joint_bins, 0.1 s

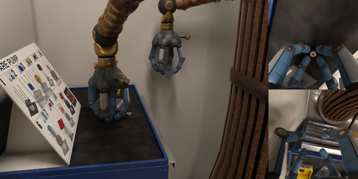R joints -9 -44 15 121 10 -78 -61, 200 -330 104, 0 0 -100, 54 84 0, 62, tips 0 -40 179, 41 0 179, -1 41 178, -40 0 179. L joints 21 42 -113 74 44 -63 -31, 477 -29 20, 0 0 -100, 29 96 0, 28, tips 0 23 179, 24 0 178, 0 -25 179, -24 0 178. Torso joints 845. Base. Camera 490 804 382, -11 -94 -31, -99 13 -2

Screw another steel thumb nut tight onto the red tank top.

128 128 128 128 128 128 128 81 128 128 128 128 128 128 128 128 128 128 128 128 128 128 129 127 128 128 128 26 128 128 128 128 128 128 128 129 128 128 128 128 128 128 128 128
